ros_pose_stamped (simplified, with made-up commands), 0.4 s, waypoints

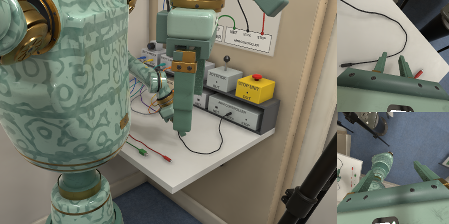R 349 -298 451, 0 0 -100, 0 -100 0, 110. L 259 322 65, 51 2 -86, 1 -100 -1, 33. Base. Camera 393 -671 611, -17 89 -43, 98 21 4
right_pose: {position: {x: 0.3488, y: -0.2976, z: 0.4513}, orientation: {x: 1.000, y: 0.000, z: 0.001, w: 0.001}}
right_gripper: {position: 0.1100}
left_pose: {position: {x: 0.2590, y: 0.3224, z: 0.0653}, orientation: {x: -0.965, y: -0.005, z: -0.263, w: 0.008}}
left_gripper: {position: 0.0334}
base: {forward: 0.0000, left: 0.0000, turn_left: 0.000}

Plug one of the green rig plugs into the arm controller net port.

right_pose: {position: {x: 0.3490, y: -0.2977, z: 0.4513}, orientation: {x: 1.000, y: 0.000, z: 0.001, w: 0.001}}
left_pose: {position: {x: 0.1482, y: 0.2524, z: 0.0573}, orientation: {x: -0.944, y: 0.212, z: -0.247, w: -0.060}}
base: {forward: 0.0001, left: 0.0001, turn_left: 0.000}
